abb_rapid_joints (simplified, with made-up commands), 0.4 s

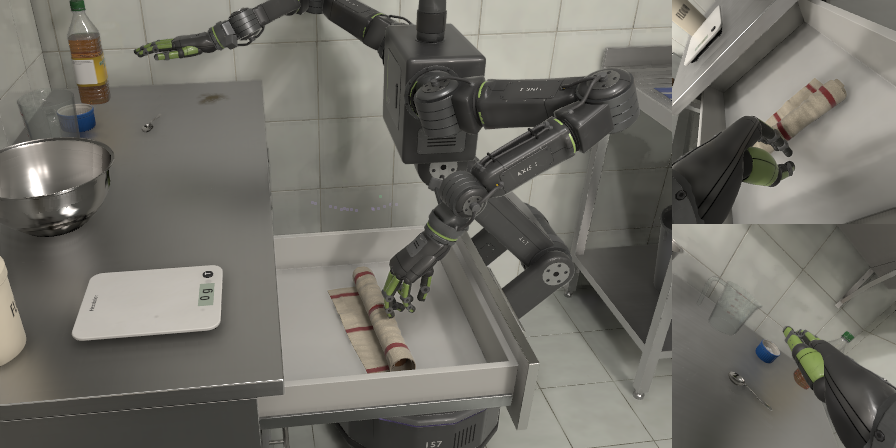R joints 115 50 -111 106 -137 55 -103, 615 -221 1032, 47 -2 -88, 88 -1 47, 29, tips 56 104 74, 27 143 97, 4 153 102, -18 145 97, -40 123 85. L joints 70 143 -98 133 91 -38 -8, 134 484 830, -19 -1 -98, -98 -8 19, 16, tips 15 -39 124, 21 -59 125, 4 -80 125, -12 -103 121, -28 -67 109. Torso joints 333. Base. Camera 379 1450 1572, -9 -86 -51, -99 10 -1
T_ROB_R: MoveAbsJ [115.4,50.4,-110.9,106.3,-137.5,54.8,-102.9], v10, fine, tool0;
T_ROB_R: g_MoveTo 29.3;
T_ROB_R: Set_thumb [55.9,103.8,74.2];
T_ROB_R: Set_index [26.6,142.9,96.7];
T_ROB_R: Set_middle [4.4,153.2,101.6];
T_ROB_R: Set_ring [-17.8,144.5,97.3];
T_ROB_R: Set_little [-39.9,122.9,85.1];
T_ROB_L: MoveAbsJ [70.0,143.0,-98.5,133.4,91.2,-38.2,-7.9], v10, fine, tool0;
T_ROB_L: g_MoveTo 16.0;
T_ROB_L: Set_thumb [15.4,-38.7,124.5];
T_ROB_L: Set_index [21.1,-59.2,125.4];
T_ROB_L: Set_middle [3.9,-80.4,125.4];
T_ROB_L: Set_ring [-12.4,-103.2,121.3];
T_ROB_L: Set_little [-27.9,-66.6,109.0];
Set_torso [332.9];
Set_base [0.0,0.0,0.0];

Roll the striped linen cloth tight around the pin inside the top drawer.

T_ROB_R: g_MoveTo 29.4;
T_ROB_R: Set_thumb [56.2,103.7,74.1];
T_ROB_R: Set_index [26.5,143.0,96.7];
T_ROB_R: Set_middle [4.4,152.9,101.8];
T_ROB_R: Set_ring [-17.9,145.2,97.1];
T_ROB_R: Set_little [-39.8,122.8,85.5];
T_ROB_L: MoveAbsJ [70.1,142.1,-100.5,133.0,89.2,-36.7,-7.1], v30, fine, tool0;
T_ROB_L: Set_thumb [15.3,-38.9,124.4];
T_ROB_L: Set_index [21.2,-59.3,125.8];
T_ROB_L: Set_middle [3.9,-80.6,125.4];
T_ROB_L: Set_ring [-12.2,-103.1,121.7];
T_ROB_L: Set_little [-27.9,-66.5,109.0];
